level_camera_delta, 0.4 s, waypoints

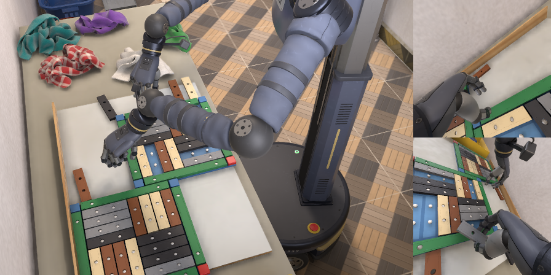R -175 996 1093, 1 100 3, -38 3 -93, 22, tips 15 28 124, 24 65 125, 6 65 125, -10 43 56, -22 42 51. L -236 1001 838, 3 100 2, 94 -3 34, 36, tips 15 -21 124, 24 -72 125, 6 -73 125, -10 -40 66, -22 -39 60. Base. Camera 1810, 0 74 68, 100 0 0

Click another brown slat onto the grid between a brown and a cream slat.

R490500475500466499485t501516496i499491498m500492497r500499500l501499501 L450500470500500501501t500500500i500499500m500500500r500500500l501500499 B500500500
